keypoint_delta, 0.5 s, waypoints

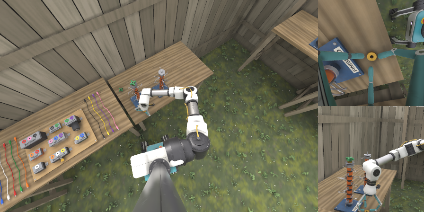R -153 1166 395, -11 99 5, -38 0 -93, 42, tips 0 -27 168, 24 14 168, -24 13 167. Base. Camera 1164, 0 93 36, 100 0 0

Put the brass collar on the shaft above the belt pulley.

R501519499494501483507501516t500509500i493495499m507496500 B500500500
